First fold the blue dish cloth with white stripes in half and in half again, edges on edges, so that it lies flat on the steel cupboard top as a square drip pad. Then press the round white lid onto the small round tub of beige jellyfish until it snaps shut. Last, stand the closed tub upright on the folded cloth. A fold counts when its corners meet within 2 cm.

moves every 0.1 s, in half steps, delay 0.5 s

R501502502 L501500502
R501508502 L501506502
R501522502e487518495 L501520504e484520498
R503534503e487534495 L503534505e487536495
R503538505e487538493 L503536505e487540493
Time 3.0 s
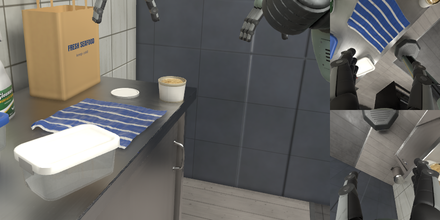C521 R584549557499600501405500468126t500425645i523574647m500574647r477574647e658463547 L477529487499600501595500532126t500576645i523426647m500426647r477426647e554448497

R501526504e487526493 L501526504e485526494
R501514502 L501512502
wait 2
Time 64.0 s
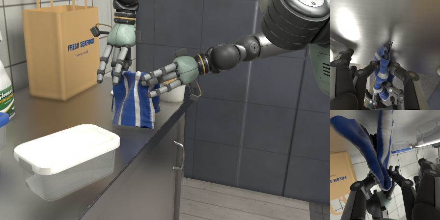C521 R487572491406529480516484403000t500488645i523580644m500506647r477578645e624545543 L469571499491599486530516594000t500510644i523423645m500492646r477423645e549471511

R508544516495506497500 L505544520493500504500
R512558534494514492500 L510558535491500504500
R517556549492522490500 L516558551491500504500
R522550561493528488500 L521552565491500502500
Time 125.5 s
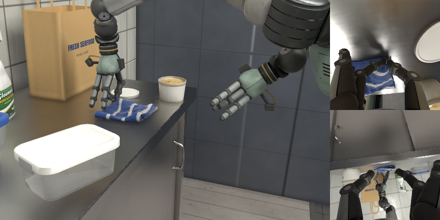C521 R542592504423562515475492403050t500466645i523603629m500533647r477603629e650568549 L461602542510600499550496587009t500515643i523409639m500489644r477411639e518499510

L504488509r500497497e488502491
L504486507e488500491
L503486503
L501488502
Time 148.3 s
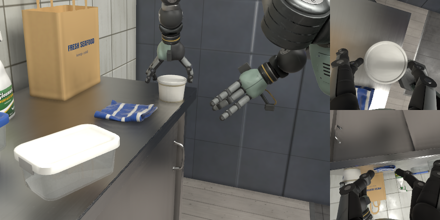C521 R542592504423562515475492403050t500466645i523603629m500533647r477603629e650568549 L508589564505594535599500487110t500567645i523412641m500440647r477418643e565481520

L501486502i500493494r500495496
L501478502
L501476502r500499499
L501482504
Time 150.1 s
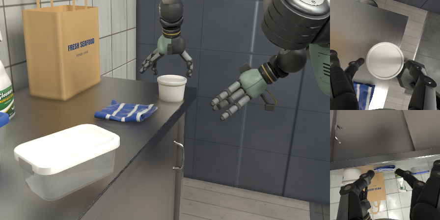C521 R542592504423562515475492403050t500466645i523603629m500533647r477603629e650568549 L509584563505594535599500487092t500556645i523398630m500447647r477398629e566479519

L503508503t500495499
L501510502t500495499r500499499
L501512502t500496500
L501512502
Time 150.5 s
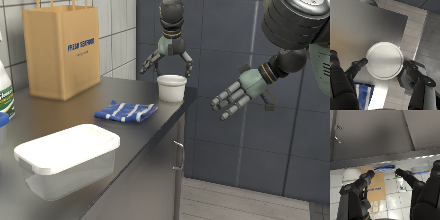C521 R542592504423562515475492403050t500466645i523603629m500533647r477603629e650568549 L509585563505594535599500487084t500554645i523398630m500453647r477398629e567479519

L501516502
L500520502498500500500t500498500
L500524502
L501528502t500497500m500499501
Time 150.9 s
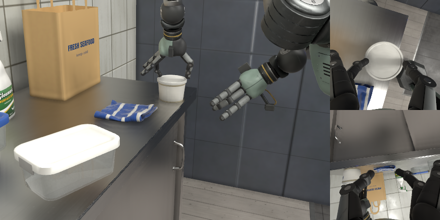C521 R542592504423562515475492403050t500466645i523603629m500533647r477603629e650568549 L509586563505593535599500488079t500551645i523398630m500454646r477398630e567480519

L501532502
L502536500m500499502
L500540500t500496501
L500544502m500499503
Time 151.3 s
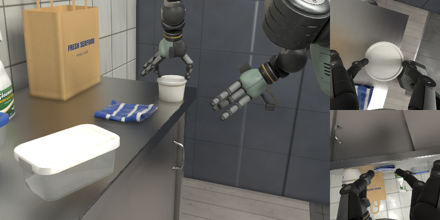C521 R543591504423562515475492403050t500466645i523603629m500533647r477603629e650568549 L510587563503593536599501487079t500550645i523398630m500453646r477399630e567480520

L499506506499500498500
L499506504497500497500t500495501
Lm500498502
L504510501
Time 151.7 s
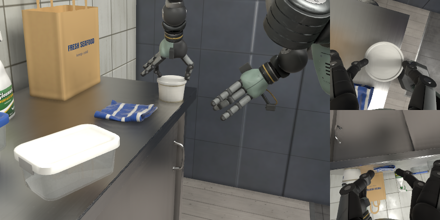C521 R543591504423562515475492403050t500466645i523603629m500533647r477603629e650568549 L510587563502593537599503488079t500550644i523398630m500453645r477399630e567481520

hold
hold
L502504500497500495500m500501500r500499499
L502498500t500496499i500501501m500506499r500501501
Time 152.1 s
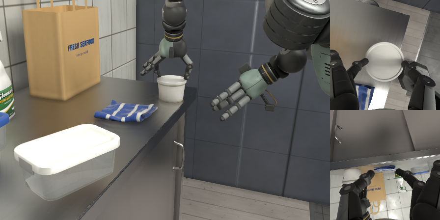C521 R542592504423562515475492403050t500466645i523603629m500533647r477603629e649568549 L509586564502593536599503488077t500549645i523398630m500454647r477399630e568481520

L501492502t500496500i500505504m500509499r500505504
L503486503t500496500i500507506m500509499r500507506
L503488503t500503500i500497497m500497500r500497497
Lt500505500m500493500
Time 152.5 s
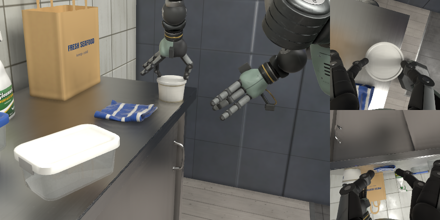C521 R542591504423562515475492403050t500466645i523603629m500533647r477603629e649568549 L509586563502593536599503487077t500547645i523398630m500453648r477399630e568480520

L501502502i500496496
Li500496496
hold
Lt500505500i500496496m500496500
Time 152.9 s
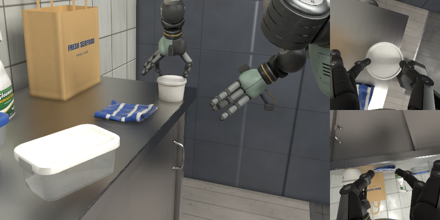C521 R542592504423562515475492403050t500466645i523603629m500533647r477603629e649568549 L509584563504594535599501488065t500543645i523403634m500461647r477404635e568479519

L501504502t500508500m500492500
Lt500511500m500490500
L501504502t500512500m500489500
L501504502t500512500i500496496m500489500
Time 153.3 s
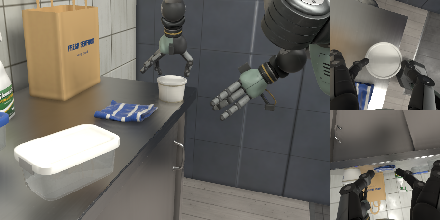C521 R542592504423562515475492403050t500466645i523603629m500533647r477603629e650568549 L509584563504594535599500488077t500548645i523401633m500454647r477398629e568479519

L501504502t500513500m500489500
L501504502
L501504502499500498500t500505499
L501504502i500496496
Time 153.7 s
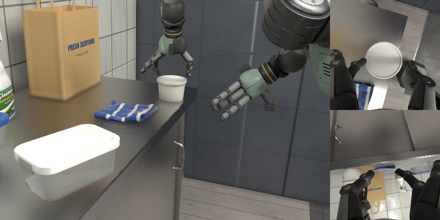C521 R542592504423562515475492403050t500466645i523603629m500533647r477603629e650568549 L509584563504594535599500488094t500556645i523402633m500445647r477398629e568479519

L501504502500500500500
L501504502
L501504502i500494494
L501504502
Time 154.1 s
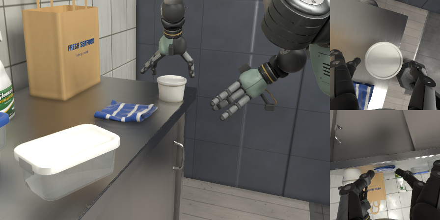C521 R542592504423562515475492403050t500466645i523603629m500533647r477603629e650568549 L509585563504594535599500487119t500569645i523402633m500433647r477398629e567480519

L501506502i500496496
L501514502i500496496
L501522502
L501528502i500496496
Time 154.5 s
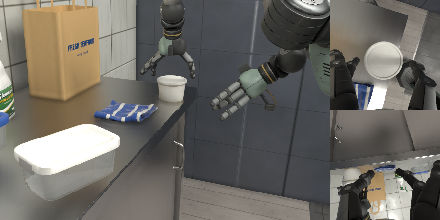C521 R542592504423562515475492403050t500466645i523603629m500533647r477603629e650568549 L509585563505594535599500487120t500569645i523402633m500432647r477398629e567480520

L501532502
L501528502
L501522502e481506504
L501514502i500496496
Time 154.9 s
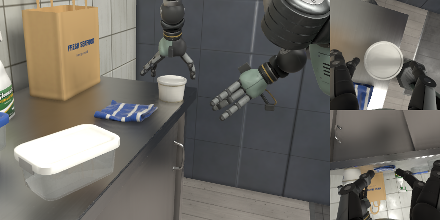C521 R542592504423562515475492403050t500466645i523603629m500533647r477603629e650568549 L509587563505594535599500487120t500570645i523402633m500432647r477398629e567481520

L501508502
hold
hold
Li500496496
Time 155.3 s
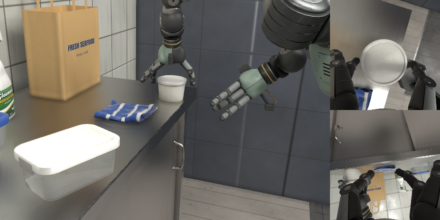C521 R542592504423562515475492403050t500466645i523603629m500533647r477603629e650568549 L509593563505594535599499487120t500570645i523402633m500432647r477398629e565484522

hold
R501502502 Lt500497501i500495496m500501500
Lt500494501m500504500
Lt500495500m500504500
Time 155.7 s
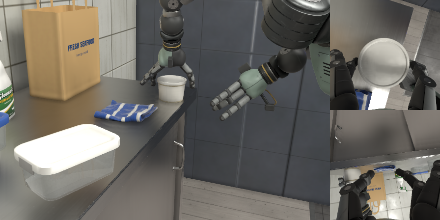C521 R542592504423562515475492403050t500466645i523603629m500533647r477603629e650567549 L509594563505594535599500488120t500570645i523402633m500432647r477398629e565484522

Lt500496500m500504500
Lm500504500
Lt500498500m500504500
Lt500498500m500504500
Lt500497500m500504500
Lt500497500m500499500
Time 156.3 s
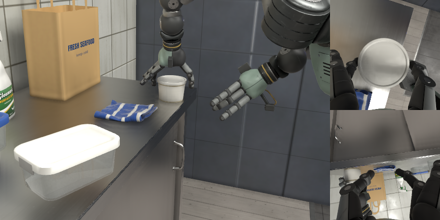C521 R542592504423562515475492403050t500466645i523603629m500533647r477603629e650567549 L509594563505594535599500488110t500564645i523399630m500437647r477398629e565484522

Lt500497500
Lt500497500
Lt500497500
Lt500497500
hold
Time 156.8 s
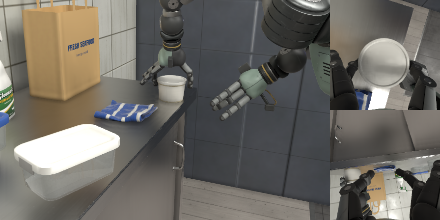C521 R542592504423562515475492403050t500466645i523603629m500533647r477603629e650567549 L509594563505594535599500487103t500561645i523398630m500440647r477398629e565484522

Lt500498500
hold
Lt500498500
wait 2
Lt500501500m500504500
Lt500495501i500501501m500512502r500504503
Lt500489501i500505504m500520502r500506505
Lt500487500i500508506m500520501r500506505
Lt500487500i500507505m500519500r500506505
Li500507505r500506505
Li500507504r500507505
Li500507504m500519501r500507504
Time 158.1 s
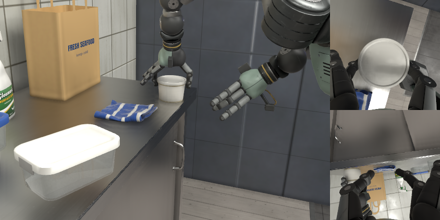C521 R542592504423562515475492403050t500466645i523603629m500533647r477603629e650567549 L509594563505594535599500488094t500555646i523400632m500443647r477401632e565484522

Li500507504r500507504
L501498502i500507504r500507504
Li500507504r500507504
Li500506503r500506503
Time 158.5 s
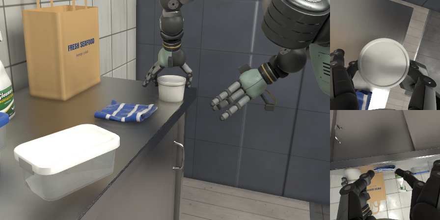C521 R542592504423562515475492403050t500466645i523603629m500533647r477603629e650567549 L509594563505594535599499487093t500554645i523410638m500444647r477408638e565484522

hold
Li500503501r500503501
L503492503
L504478501
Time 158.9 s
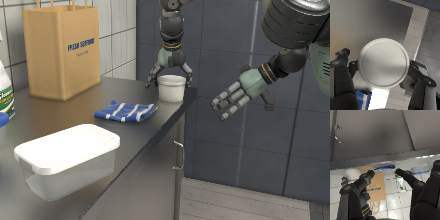C521 R542592504423562515475492403050t500466645i523603629m500533647r477603629e650568549 L509594563505594535599499487093t500554645i523418643m500444647r477417643e565484522

L499460498
L492440492
L479440478
L464460460
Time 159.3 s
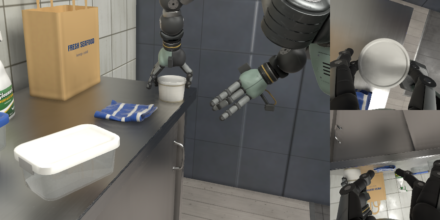C521 R542592504423562515475492403050t500466645i523603629m500533647r477603629e650568549 L510594563505594535599499487091t500553645i523423645m500445647r477421645e565484522

L451480449e444482484
L446492444e434488484
L444498443e432494485
L446500444
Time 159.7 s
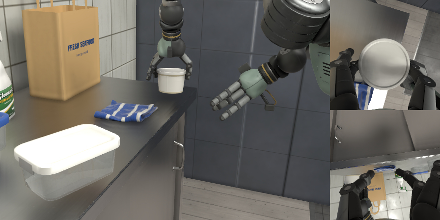C521 R542592504423562515475492403050t500466645i523603629m500533647r477603629e650567549 L507583560504594535599500487091t500553645i523423645m500445647r477422645e566478519

L446500442
L446500442
L446500444
L444500443e424504473
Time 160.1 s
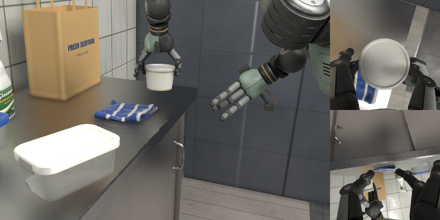C521 R542592504423562515475492403050t500466645i523603629m500533647r477603629e650568549 L495581548505594535599500487091t500553645i523423645m500445647r477422645e556475516

L449512446e426510476
L458530455e429522481
L471542468
L488542489
